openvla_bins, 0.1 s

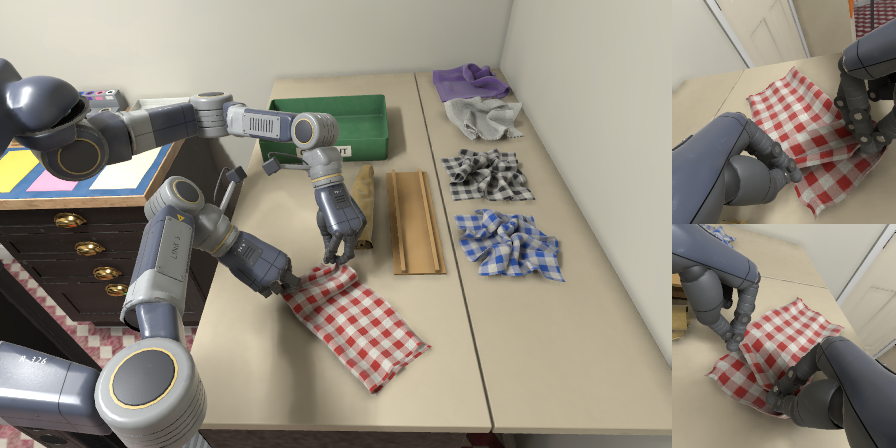R -93 101 759, 25 52 82, 84 31 -45, 0, tips 14 46 124, 24 46 124, 9 57 124, -10 43 56, -22 42 51. L -9 63 790, -10 82 57, -54 -52 66, 0, tips 15 -53 121, 23 -45 124, 5 -53 122, -10 -43 56, -22 -42 51. Base. Camera 641, -7 -72 -70

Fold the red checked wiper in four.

127 129 129 128 128 128 0 128 128 128 128 128 128 128 128 128 128 128 128 128 128 128 128 128 128 128 128 128 0 128 128 128 128 128 128 128 128 128 128 128 128 128 128 128 128 128 128
